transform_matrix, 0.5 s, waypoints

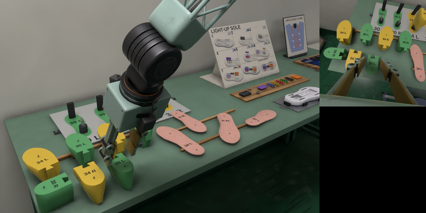R 758 -501 109, 4 -44 -90, -100 -7 -1, 63. Camera 1027 97 570, -49 -75 -45, -83 55 0
matrix: 0.060 -0.998 0.035 0.758 -0.897 -0.069 -0.437 -0.501 0.438 -0.005 -0.899 0.109; gripper: 0.063

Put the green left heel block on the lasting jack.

matrix: 0.062 -0.998 0.027 0.758 -0.898 -0.067 -0.436 -0.502 0.436 0.003 -0.900 0.069
